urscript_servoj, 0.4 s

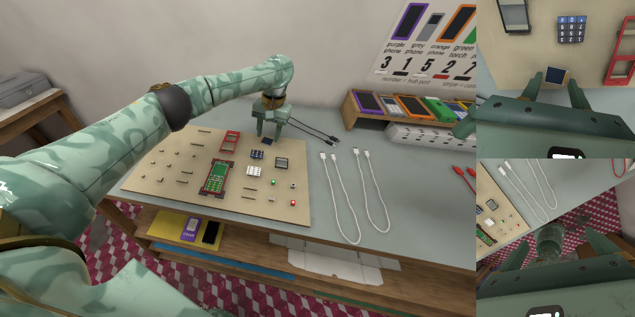R joints 143 38 -105 96 -98 121 -165, 471 -190 297, 0 0 -100, 0 -100 0, 110. L joints 92 19 -78 54 114 -113 -107, 648 175 37, 0 0 -100, -3 100 0, 51. Torso joints 254. Base. Head 28 47. Camera 173 37 438, 60 32 -73, 47 -88 0
servoj([2.4943, 0.6634, -1.8396, 1.6838, -1.7158, 2.1109, -2.8829]) # right
rq_move(0) # right
servoj([1.6107, 0.3253, -1.3573, 0.9461, 1.9979, -1.9646, -1.8725]) # left
rq_move(138) # left
set_torso([0.254])
set_base([0.000, 0.000, 0.0000])
set_head([0.4894, 0.8190])

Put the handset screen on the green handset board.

servoj([1.5910, 0.3199, -1.3596, 0.9361, 1.9743, -1.9480, -1.8852]) # left
set_base([0.000, 0.000, -0.0001])
set_head([0.4879, 0.8184])
